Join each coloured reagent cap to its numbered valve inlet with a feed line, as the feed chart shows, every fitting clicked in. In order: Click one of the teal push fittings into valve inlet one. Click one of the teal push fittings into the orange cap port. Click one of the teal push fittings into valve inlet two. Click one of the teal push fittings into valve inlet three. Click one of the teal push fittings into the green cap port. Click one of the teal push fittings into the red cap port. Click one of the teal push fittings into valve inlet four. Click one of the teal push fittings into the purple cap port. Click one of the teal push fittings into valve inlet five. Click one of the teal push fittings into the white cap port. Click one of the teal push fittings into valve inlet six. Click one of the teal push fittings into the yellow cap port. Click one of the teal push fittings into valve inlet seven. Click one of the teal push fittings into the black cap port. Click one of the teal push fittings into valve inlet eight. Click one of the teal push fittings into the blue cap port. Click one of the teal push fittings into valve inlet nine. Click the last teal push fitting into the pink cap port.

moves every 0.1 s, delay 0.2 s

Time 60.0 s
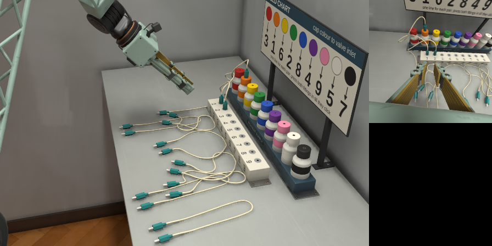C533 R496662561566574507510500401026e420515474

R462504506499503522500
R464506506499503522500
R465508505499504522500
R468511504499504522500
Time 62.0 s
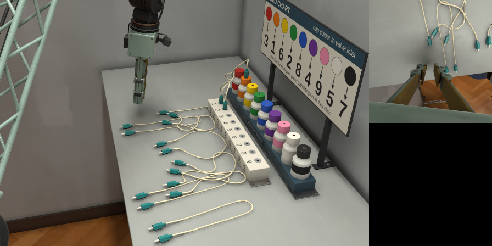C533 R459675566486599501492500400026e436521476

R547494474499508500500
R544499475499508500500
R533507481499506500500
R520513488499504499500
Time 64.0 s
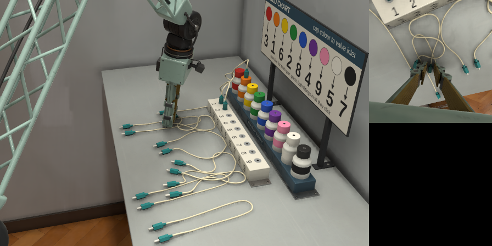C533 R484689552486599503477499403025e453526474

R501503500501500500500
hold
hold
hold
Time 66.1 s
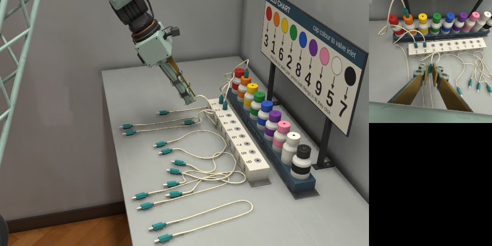C533 R501666550553585499499500400013e429514469

R523493497501494478500
R524494498501495479500
R522496499502495479500
R522498499502495479500
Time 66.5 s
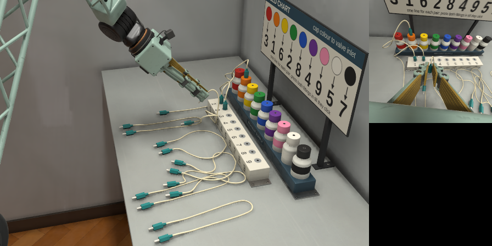C533 R511663549574568505507500400013e426515471

R521501499502494479500
R520503499502494479500
R518506499503494479500
R517508499504495479500
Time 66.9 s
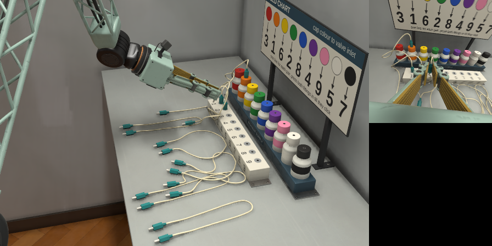C533 R520663548588546513515500401013e428521478

R515511500504495480500
R513515501504495482500
R510519501503497488500
R508521500
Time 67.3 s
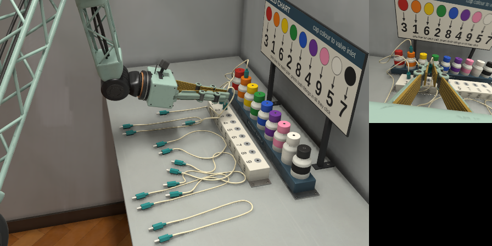C533 R526666548595522521522500402013e433534490

R504514500500500498500
R502506500
hold
hold
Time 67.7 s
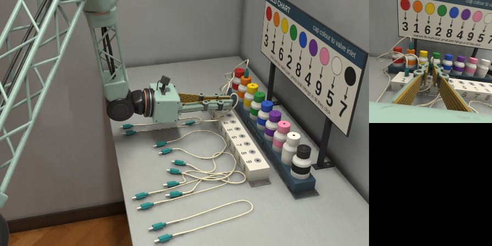C533 R529673548596514523524500403013e438546500

hold
hold
R499506499
R499511499
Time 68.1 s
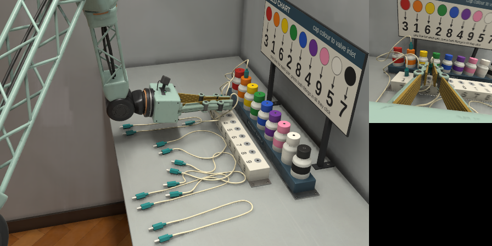C533 R529673548596514524524500403013e438546500

R499512500
R500509500
R500506500
hold
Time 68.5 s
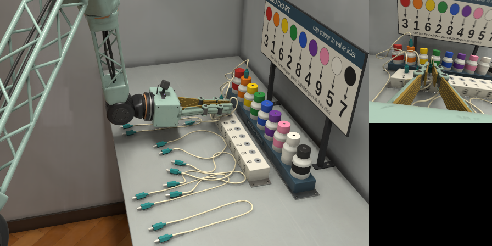C533 R529676548596514524524500403013e439549502

hold
hold
R500505500
R500509500
R500512500
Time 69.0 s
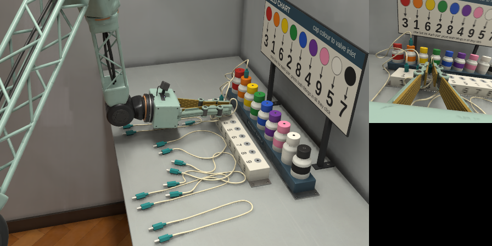C533 R529677547596514523524500403013e439550502

R500512500
R501511500
hold
R501503500
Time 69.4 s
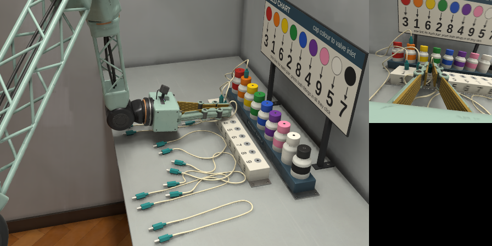C533 R528679547596512524524500403013e439553504

R500500500
R500499500
hold
R500500500
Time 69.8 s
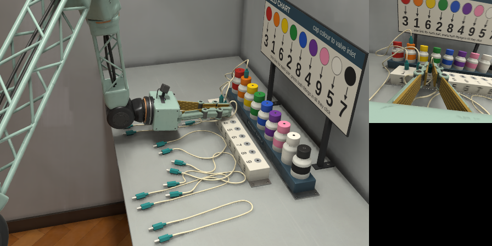C533 R528679547596514523524500403013e439552504

R500501500
hold
hold
R500501500500500500513
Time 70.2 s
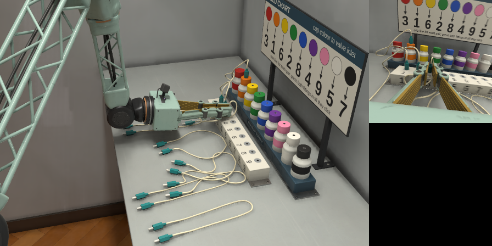C533 R529679547596514524524500403013e439552503

hold
hold
hold
hold
hold
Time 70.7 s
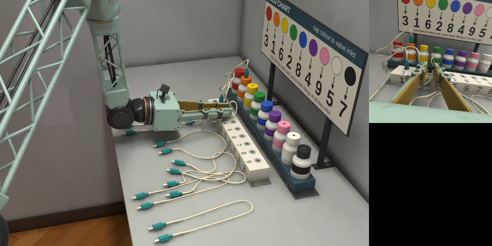C533 R528679547596514524524500403026e439552504

R497498500500500501500
R492493498500500503500
R489487498498500507500
R490482499497500513500
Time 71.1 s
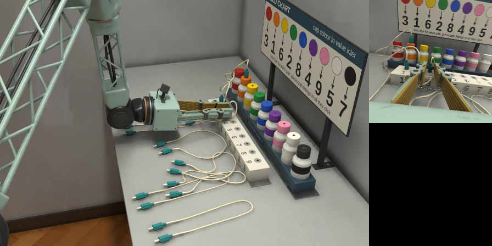C533 R528679548596514524524500403026e439552503

R490479503496501517500
R488479504495501520500
R484482507495500521500
R482484508495500521500
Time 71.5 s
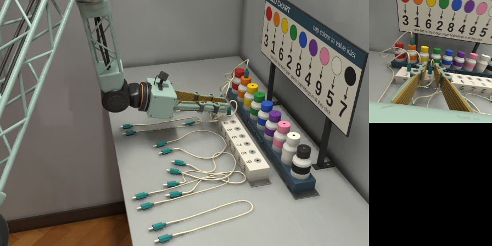C533 R524673547593528522523500403026e434537493

R479486510495500521500
R478488511496500521500
R477490512496500521500
R477493513496500520500
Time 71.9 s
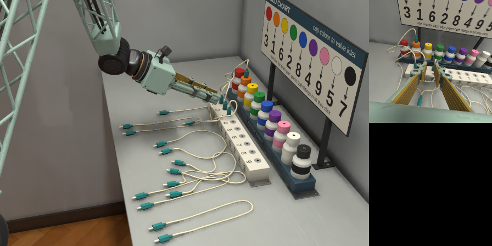C533 R517666550583553518523499403026e429520477

R478496513496500519500
R479498512497500518500
R479500512497500518500
R479501512497499518500
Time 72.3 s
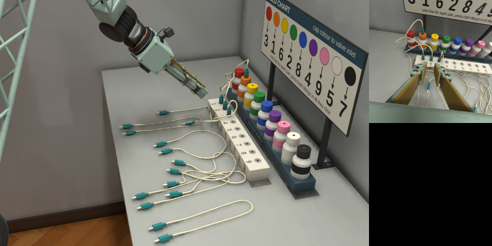C533 R507663555567573514522499402026e427513468

R479502512497499518500
R478504512496500519500
R477507512496500520500
R477509512496500521500
